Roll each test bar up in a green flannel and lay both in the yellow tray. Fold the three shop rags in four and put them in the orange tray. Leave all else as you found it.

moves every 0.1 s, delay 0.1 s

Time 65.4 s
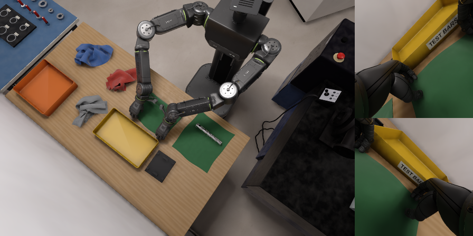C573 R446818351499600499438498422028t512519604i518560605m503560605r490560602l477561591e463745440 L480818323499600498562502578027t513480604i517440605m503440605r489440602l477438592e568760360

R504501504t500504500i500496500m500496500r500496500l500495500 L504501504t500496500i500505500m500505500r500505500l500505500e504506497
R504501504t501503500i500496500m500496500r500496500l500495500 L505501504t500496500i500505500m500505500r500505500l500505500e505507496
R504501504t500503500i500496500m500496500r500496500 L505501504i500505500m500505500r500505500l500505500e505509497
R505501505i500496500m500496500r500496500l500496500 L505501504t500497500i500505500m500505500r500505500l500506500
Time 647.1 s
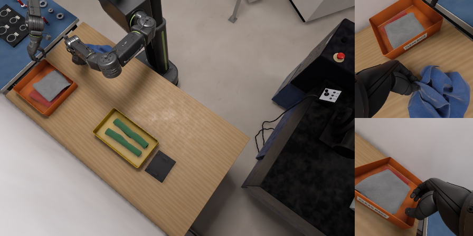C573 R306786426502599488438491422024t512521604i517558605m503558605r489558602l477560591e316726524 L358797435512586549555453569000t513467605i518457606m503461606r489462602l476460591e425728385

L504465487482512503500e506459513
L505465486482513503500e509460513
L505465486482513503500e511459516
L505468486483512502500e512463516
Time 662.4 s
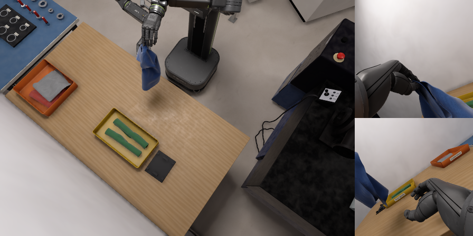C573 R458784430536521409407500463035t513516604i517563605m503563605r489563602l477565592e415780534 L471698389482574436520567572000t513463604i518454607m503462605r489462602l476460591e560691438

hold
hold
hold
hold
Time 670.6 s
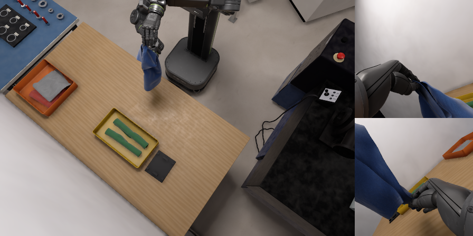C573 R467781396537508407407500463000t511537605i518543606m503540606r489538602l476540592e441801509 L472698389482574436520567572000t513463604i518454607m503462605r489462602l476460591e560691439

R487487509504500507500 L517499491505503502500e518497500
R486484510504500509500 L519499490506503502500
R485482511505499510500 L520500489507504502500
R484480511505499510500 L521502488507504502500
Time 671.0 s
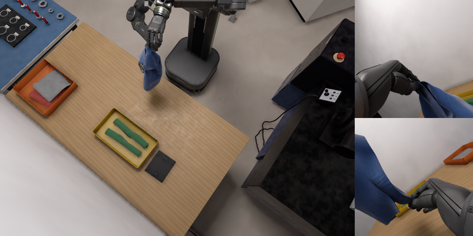C573 R463777398536514408407493463000t511537605i518543606m503540606r489538602l477540592e436797510 L477698386479577440521563575000t513463603i518454607m503462605r489462602l476460591e565690439

R484478512506499511500 L522503488507504503500
R483476512506500512500e477473505 L523505488508505503500
R483472512506500512500e477470504 L523506488509505503500
R484470511506500513500e478468504 L523508487509505503500
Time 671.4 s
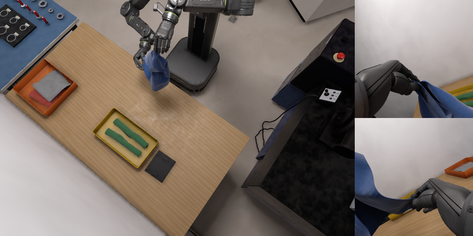C573 R456770402534526409409484461000t511537605i518544606m503540606r489538602l477540592e429790512 L484700382473582449523557579000t513463603i518454607m503462605r489462602l476460591e574693435

R484469511507500513500 L522510488509505503500
R485467511507499514500 L522511488509506503500t505467478
R486465510507499514500 L521513489510506503500
R487464509507499515500 L520515489510506503500
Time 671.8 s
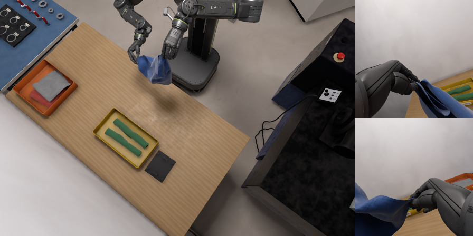C573 R450760406529538412413473459000t511537605i518544606m503540606r489538602l477540592e422779514 L491704377467586460527549583000t513463603i518454607m503462605r489462602l476460591e583698431

R488463508508500515500e488463499 L518517490510506504500
R490463507508500515500e490462498 L517518491510506504500
R491462506508500515500 L516520492511506504500
R493461506508499515500 L515522493511506503500
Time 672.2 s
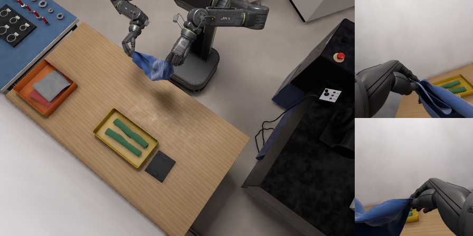C573 R446746408520552417420460456000t511538605i518544606m503541606r489538602l477540592e416763513 L498711374460588476531538587000t513462603i518454607m503462605r489462602l476460591e592706427

R495462505508499515500 L513523494511506503500
R496462503508499516500 L511524495510506504500
R498463502507500516500 L509525496510506504500
R499463501507500515500e504465492 L508526498510506504500e506513494
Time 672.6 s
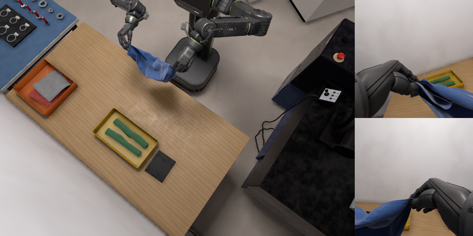C573 R444735409512561422428452451000t511538605i518544606m503541606r489538602l477540592e416754512 L501719372455589488536530589000t513462603i518454607m503462605r489462602l476460591e596711425

R502464500507500515500e505464491 L506526499511506503500e507517494
R503465499508499515500e507461493 L504526500510506503500e506518494
R504467499508499515500e509459494 L502527501510506504500e504518493
R505468498507500514500e510458496 L501527501510506504500
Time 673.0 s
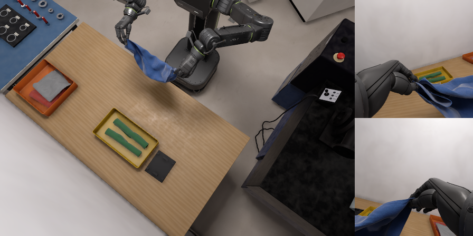C573 R444722409499570429439443445000t511538605i518544606m503541606r489538602l477540592e418738509 L503729372451587504542519589000t513462603i518454607m503462605r489462602l476460591e600718422

R507469497507500513500e513457496 L499526502510506503500
R508471496506500513500e515458497 L498525503509505503500
R510472496506499513500e517460497 L496524504509505503500
R510474495506500513500e518463497 L496523505508505503500
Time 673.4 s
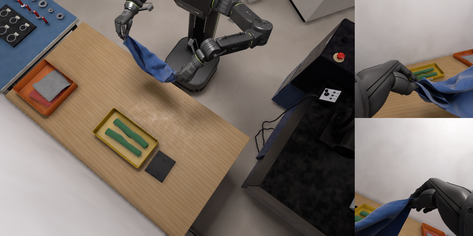C573 R446713407489574434447439441000t512538605i519544606m503540606r489538602l477540592e422727508 L502737372448584516546512588000t513462603i518454607m503462605r489462602l476460591e600722421

R511476495506500512500e519465497 L495521506508505503500
R510478495505500511500e520467497 L494520506507504503500
R511480495505499510500e521470497 L494519506507504502500
R510482495504499509500e520477495 L493517506507504502500
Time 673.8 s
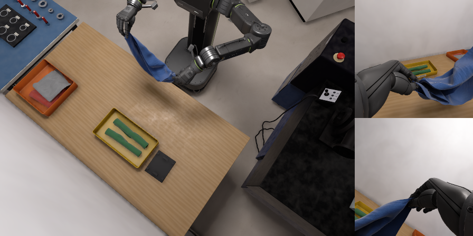C573 R450705405477577440458436435000t512539605i519545606m503540606r489538602l477540592e430711507 L500746374447580528551505586000t512462603i518454607m503462605r489462602l476460591e600727419

R510485495504500508500 L493514506506504502500
R509487496503500507500 L493512506505503502500
R507491498502500505500 L496508504
R503495500501500503500 L498503503
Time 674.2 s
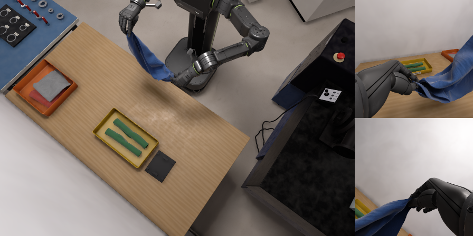C573 R453700403470577443463436433000t512539605i519544606m503539606r489538602l477540592e435706505 L498751376446577535555500584000t512462603i518454607m503462605r489462602l476460591e599730418

hold
hold
R499500502
hold
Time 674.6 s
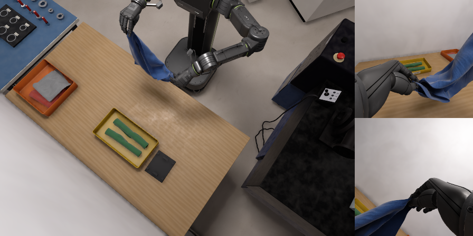C573 R453700402470577443464436432000t512539605i519544606m503539606r489538602l477540592e436706504 L498751376446577535555500584000t512462603i518454607m503462605r489462602l476460591e599730418

Rt507539475
hold
R499499502 L499499503
hold
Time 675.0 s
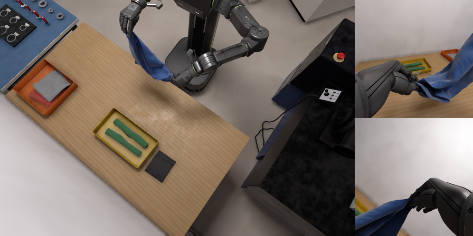C573 R453700402470577443464436432000t513539605i519544606m503539606r489538602l477540592e436706504 L498751376446577535555500584000t512462603i518454607m503462605r489462602l476460591e599730418

hold
L499499502
hold
hold
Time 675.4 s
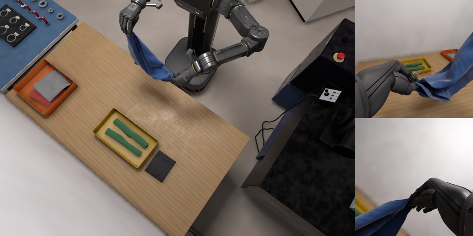C573 R453700402470577443464436432000t512540605i519544606m503539606r489538602l477540592e436706505 L498751376446577535555500584000t512462603i518454607m503462605r489462602l476460591e599730418

hold
hold
hold
hold
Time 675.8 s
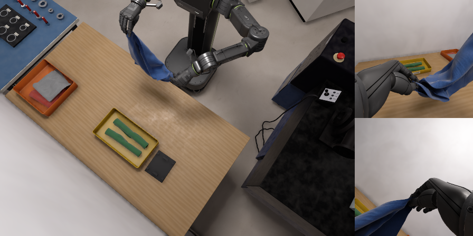C573 R453700402470577443464436432000t513540605i519545606m503539606r489538602l477540592e436706505 L498751376446577535555500584000t512462603i518454607m503462605r489462602l476460591e599730418

hold
hold
hold
hold
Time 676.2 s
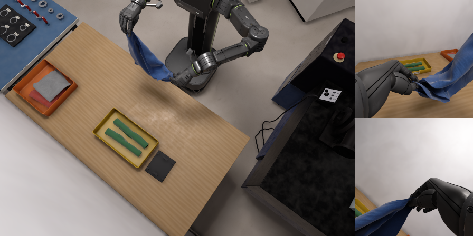C573 R453700402470577443464436432000t512540605i519545606m503539606r489538602l477540592e436706505 L498751376446577535555500584000t512462603i518454607m503462605r489462602l476460591e599730418

hold
hold
hold
hold
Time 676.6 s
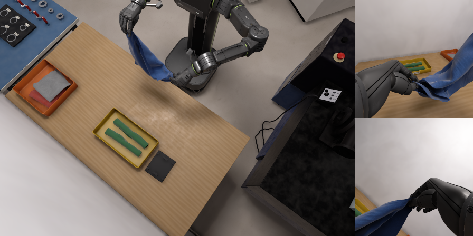C573 R453700402470577443464436432000t513540605i519545606m503539606r489538602l477540592e436706505 L498751376446577535555500584000t512462603i518454607m503462605r489462602l476460591e599730418

hold
hold
R499500502
hold
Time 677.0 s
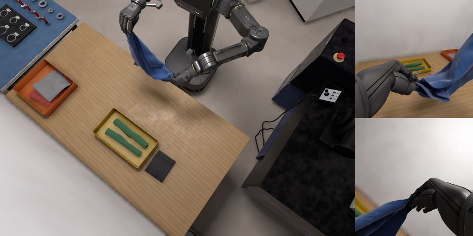C573 R453700402470577443464436432000t512540605i519545606m503539606r489538602l477540592e436706505 L498751376446577535555500584000t512462603i518454607m503462605r489462602l476460591e599730418

hold
hold
R500499502
hold
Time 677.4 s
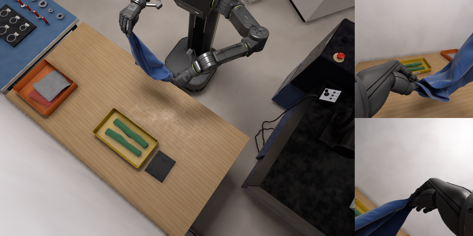C573 R453700402470577443464436432000t512540605i519545606m503539606r489538602l477540592e436706505 L498751376446577535555500584000t512462603i518454607m503462605r489462602l476460591e599730418

hold
hold
hold
hold
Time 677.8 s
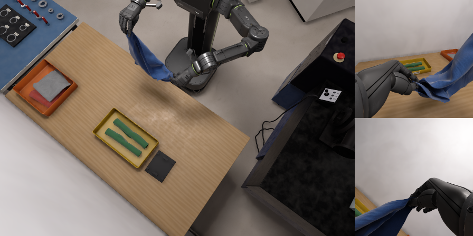C573 R453700402470577443464436432000t512540604i519545606m503539606r489538602l477540592e436706505 L498751376446577535555500584000t512462603i518454607m503462605r489462602l476460591e599730418

hold
hold
hold
hold
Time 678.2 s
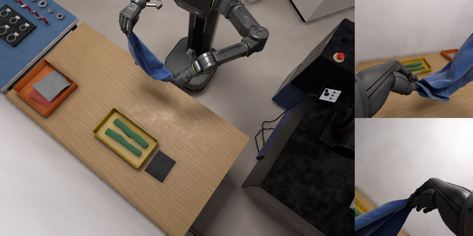C573 R453700402470577443464436432000t513540604i519545606m503539606r489538602l477540592e436706505 L498751376446577535555500584000t512462603i518454607m503462605r489462602l476460591e599730418

hold
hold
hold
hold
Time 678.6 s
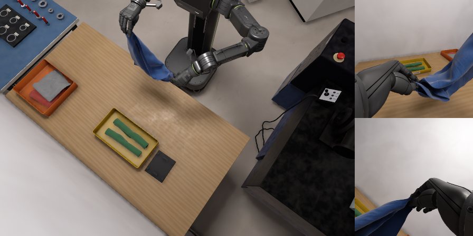C573 R453700402470577443464436432000t512540604i519545606m503539606r489538602l477540592e436706505 L498751376446577535555500584000t512462603i518454607m503462605r489462602l476460591e599730418

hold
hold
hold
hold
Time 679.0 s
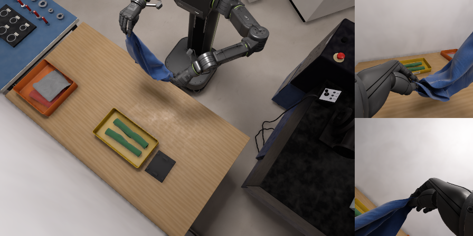C573 R453700402470577443464436432000t512540604i519545606m503539606r489538602l477540592e436706505 L498751376446577535555500584000t512462603i518454607m503462605r489462602l476460591e599730418

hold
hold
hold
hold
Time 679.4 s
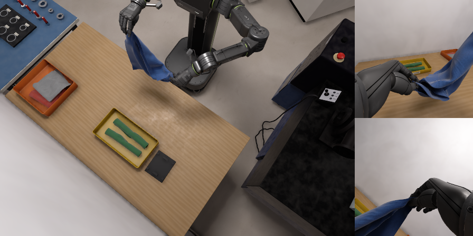C573 R453700402470577443464436432000t513540604i519545606m503539606r489538602l477540592e436706505 L498751376446577535555500584000t512462603i518454607m503462605r489462602l476460591e599730418

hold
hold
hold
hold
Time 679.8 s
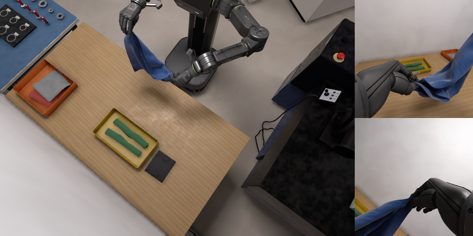C573 R453700402470577443464436432000t513540604i519545606m503539606r489538602l477540592e436706505 L498751376446577535555500584000t512462603i518454607m503462605r489462602l476460591e599730418

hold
L500501502501500501500t505470481i497525488m502509494r500499500l500499501
L500503502502500503500t503486492i498512495m501498498r499490501l498493502
L500504503502500504500t501510500i499492499m500485500r498480501l499482501
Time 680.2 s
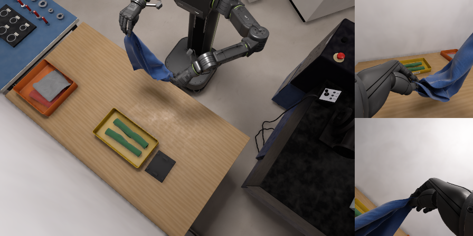C573 R453700402470577443464436432000t513540604i519545606m503539606r489538602l477540592e436706505 L498751376445576536555500584000t512462603i518454607m503460605r489460602l476458592e599730418

L500504503502500504500t500523502i499483499m500479501r500480501l500479500
L500504503503500504500t500527502i500482498m501477500r500484500
L500505503503500504500t499518501i500487499m501486499r502492499
L499509505504499506500t500506500i500496499m500495499r501495499l501495499
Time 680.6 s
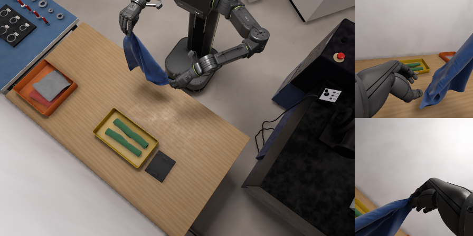C573 R453700402470577443464436432000t513540604i519545606m503539606r489538602l477540592e436706505 L497753377442572538555500584032t513483604i517438605m503438606r488439603l476438593e600732418

L498512507504498508500
L497515508505497509500i500501500
L496516509505496510500
L496517509505496510500
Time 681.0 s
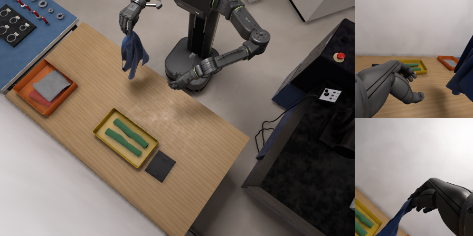C573 R453700402470577443464436432000t513540604i519545606m503539606r489538602l477540592e436706505 L496758379433563540552501586036t513485604i517436605m503436605r489436602l476434592e603737418

L496517509505496510500
L497517509505496509500
L497517509505496510500
L496516509506496510500
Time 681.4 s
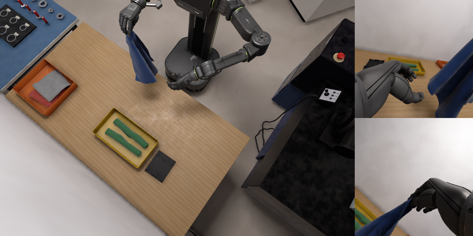C573 R453700402470577443464436432000t513540604i519545606m503539606r489538602l477540592e436706505 L495763381426554540548501588036t513485604i517437605m503436605r489436602l476434592e605740419

L496517509506496510500
L496517509506496509500
L496517510505496510500
L496517510505496510500
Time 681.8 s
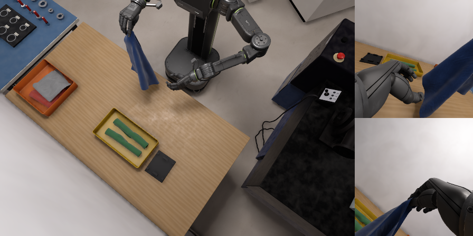C573 R453700402470577443464436432000t513540604i519545606m503539606r489538602l477540592e436706505 L493769383418542539544501590036t513485604i517437605m503436605r489436602l476434592e607744419

L496516510505496509500
L497510507503497506500
hold
hold
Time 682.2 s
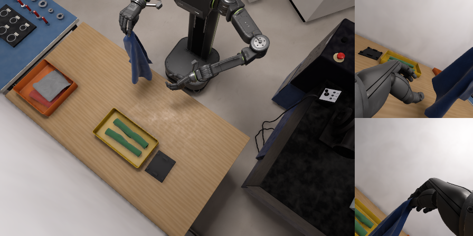C573 R453700402470577443464436432000t513540604i519545606m503539606r489538602l477540592e436706505 L492773386413531537540500592036t513485604i517437605m503436605r489436602l476434592e607747419

L500500502
hold
hold
hold
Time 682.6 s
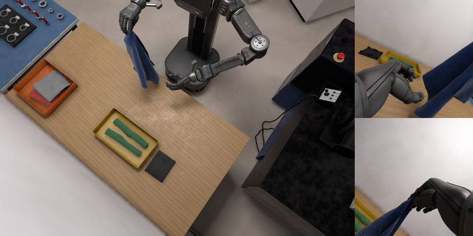C573 R453700402470577443464436432000t513540604i519545606m503539606r489538602l477540592e436706505 L492774386413531537540500592036t513485604i517437605m503436605r489436602l476434592e607747419

hold
hold
hold
hold
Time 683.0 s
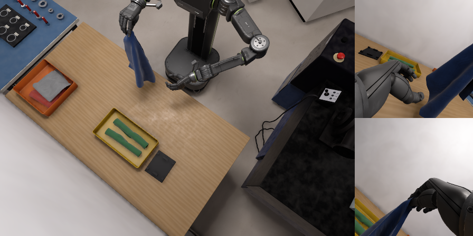C573 R453700402470577443464436432000t513540604i519545606m503539606r489538602l477540592e436706505 L492774386413531537540500592036t513485604i517437605m503436605r489436602l476434592e607747419

hold
hold
hold
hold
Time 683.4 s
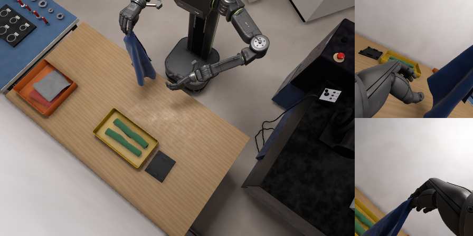C573 R453700402470577443464436432000t513540604i519545606m503539606r489538602l477540592e436706505 L492774386413531537540500592036t513485604i517437605m503436605r489436602l476434592e607747419

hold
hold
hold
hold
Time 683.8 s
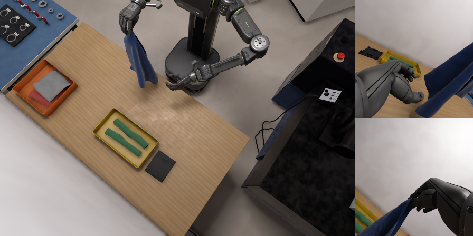C573 R453700402470577443464436432000t513540604i519545606m503539606r489538602l477540592e436706505 L492774386413531537540500592036t513485604i517437605m503436605r489436602l476434592e607747419

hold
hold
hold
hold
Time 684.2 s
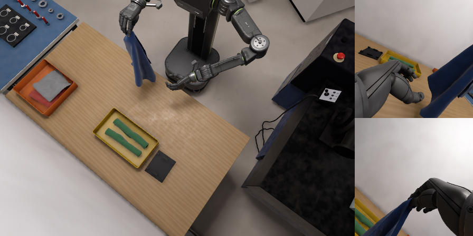C573 R453700402470577443464436432000t513540604i519545606m503539606r489538602l477540592e436706505 L492774386413531537540500592036t513485604i517437605m503436605r489436602l476434592e607747419

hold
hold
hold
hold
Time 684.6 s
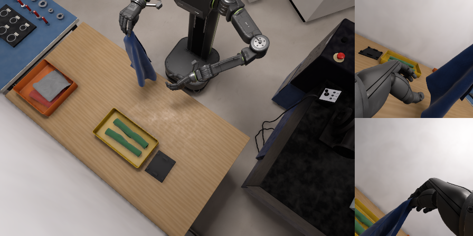C573 R453700402470577443464436432000t513540604i519545606m503539606r489538602l477540592e436706505 L492774386413531537540500592036t513485604i517437605m503436605r489436602l476434592e607747419

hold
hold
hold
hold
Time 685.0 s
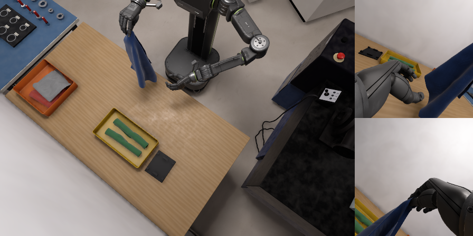C573 R453700402470577443464436432000t513540604i519545606m503539606r489538602l477540592e436706505 L492774386413531537540500592036t513485604i517437605m503436605r489436602l476434592e607747419

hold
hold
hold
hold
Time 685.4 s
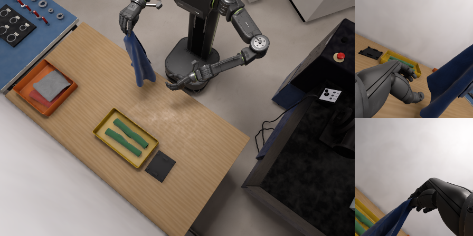C573 R453700402470577443464436432000t513540604i519545606m503539606r489538602l477540592e436706505 L492774386413531537540500592036t513485604i517437605m503436605r489436602l476434592e607747419

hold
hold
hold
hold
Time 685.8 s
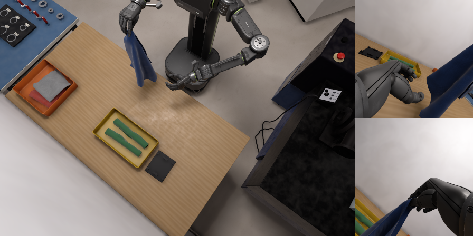C573 R453700402470577443464436432000t513540604i519545606m503539606r489538602l477540592e436706505 L492774386413531537540500592036t513485604i517437605m503436605r489436602l476434592e607747419

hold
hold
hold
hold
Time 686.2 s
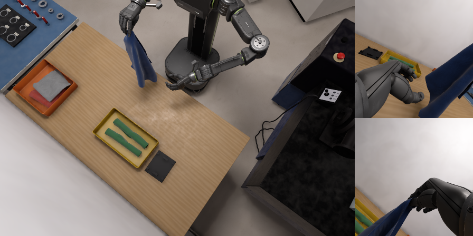C573 R453700402470577443464436432000t513540604i519545606m503539606r489538602l477540592e436706505 L492774386413531537540500592036t513485604i517437605m503436605r489436602l476434592e607747419

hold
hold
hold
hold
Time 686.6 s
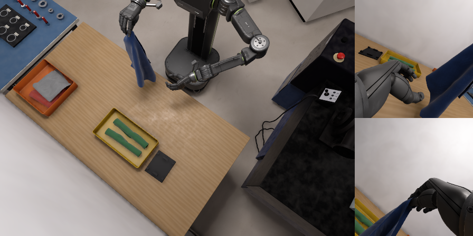C573 R453700402470577443464436432000t513540604i519545606m503539606r489538602l477540592e436706505 L492774386413531537540500592036t513485604i517437605m503436605r489436602l476434592e607747419

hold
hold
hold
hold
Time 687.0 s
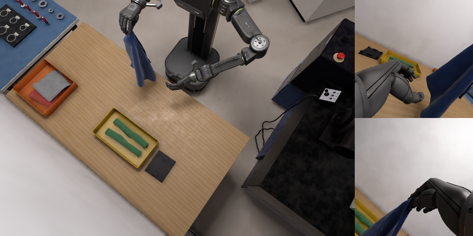C573 R453700402470577443464436432000t513540604i519545606m503539606r489538602l477540592e436706505 L492774386413531537540500592036t513485604i517437605m503436605r489436602l476434592e607747419

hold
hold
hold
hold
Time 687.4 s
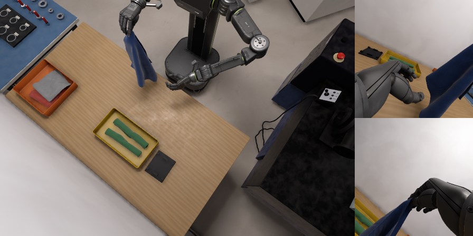C573 R453700402470577443464436432000t513540604i519545606m503539606r489538602l477540592e436706505 L492774386413531537540500592036t513485604i517437605m503436605r489436602l476434592e607747419

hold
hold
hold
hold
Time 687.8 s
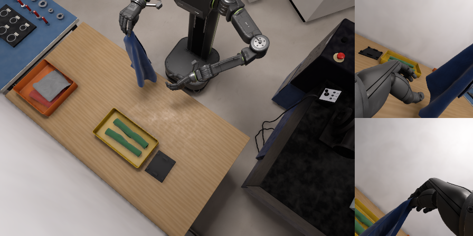C573 R453700402470577443464436432000t513540604i519545606m503539606r489538602l477540592e436706505 L492774386413531537540500592036t513485604i517437605m503436605r489436602l476434592e607747419

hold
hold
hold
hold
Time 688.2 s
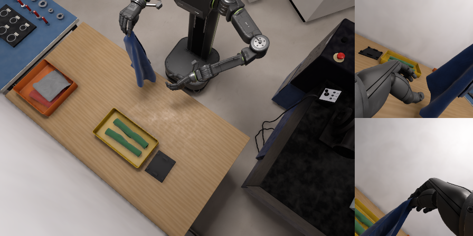C573 R453700402470577443464436432000t513540604i519545606m503539606r489538602l477540592e436706505 L492774386413531537540500592036t513485604i517437605m503436605r489436602l476434592e607747419

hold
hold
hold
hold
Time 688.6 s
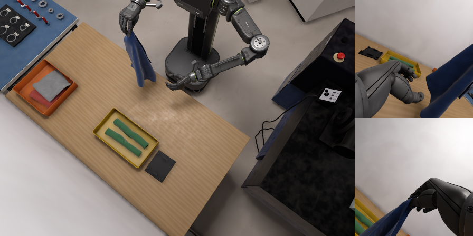C573 R453700402470577443464436432000t513540604i519545606m503539606r489538602l477540592e436706505 L492774386413531537540500592036t513485604i517437605m503436605r489436602l476434592e607747419

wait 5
L499499502
Re500501498 Le500509500
Le500515501
Le502522502
